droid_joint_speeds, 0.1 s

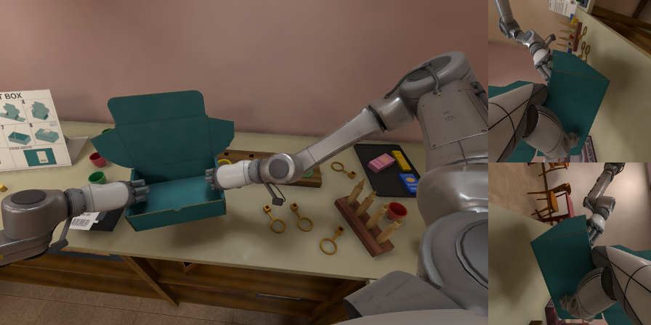R joints 73 66 -113 116 -55 -24 86, 560 -124 141, 69 12 -71, 2 98 19, 4, tips 17 42 133, 25 62 135, 6 63 136, -11 64 131. L joints 56 66 -88 109 -18 4 34, 598 118 145, 64 -28 -72, 25 96 -15, 4, tips 17 -42 132, 24 -62 134, 6 -63 134, -11 -64 131. Torso joints 774. Base. Head -22 46. Camera 130 -31 674, 64 -26 -72, -37 -93 0

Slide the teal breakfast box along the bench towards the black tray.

[0.01, 0.00, -0.01, 0.01, 0.02, -0.02, -0.02, 1.00, 0.000, 0.000, 0.000, 0.000, 0.000, 0.000, 0.000, 0.000, 0.000, 0.000, 0.000, 0.000, -0.01, 0.01, 0.01, 0.01, 0.00, 0.00, 0.00, 1.00, 0.000, 0.000, 0.000, 0.000, 0.000, 0.000, 0.000, 0.000, 0.000, 0.000, 0.000, 0.000, 0.000, -0.018, -0.045, 0.00, 0.00, 0.00]
